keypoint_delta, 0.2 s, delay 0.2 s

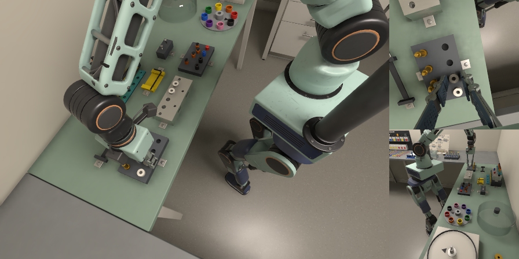R -168 524 163, -1 100 0, 93 1 -38, 31. Camera 1430, -5 90 44, 100 5 0

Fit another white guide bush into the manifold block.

R500500500529499488472499512
